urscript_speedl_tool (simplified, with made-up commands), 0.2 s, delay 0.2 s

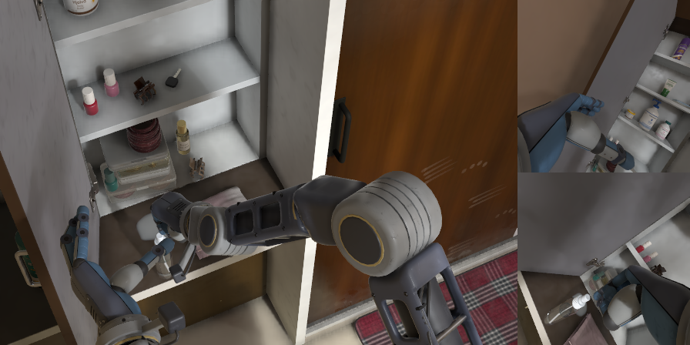R -149 1240 756, -17 97 17, -68 -24 70, 0, tips 17 37 67, 15 41 105, 5 36 63, -8 34 55. L -144 821 498, 28 13 95, 95 14 -30, 81, tips 13 10 103, 18 -89 104, 3 -89 105, -11 -90 102. Camera 1404, 1 82 58, 100 -1 0

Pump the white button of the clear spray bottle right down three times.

right: speedl(in_tool([-0.002, -0.006, 0.031, 0.00, 0.00, 0.00]), a=5)
right: rq_move(255)
right: set_thumb([0.000, 0.000, 0.000])
right: set_index([0.000, 0.000, 0.000])
right: set_middle([0.000, 0.000, 0.000])
right: set_ring([0.000, 0.000, 0.000])
left: speedl(in_tool([0.000, 0.000, 0.000, 0.00, 0.00, 0.00]), a=5)
left: rq_move(0)
left: set_thumb([0.000, 0.000, 0.000])
left: set_index([0.000, 0.000, 0.000])
left: set_middle([0.000, 0.000, 0.000])
left: set_ring([0.000, 0.000, 0.000])
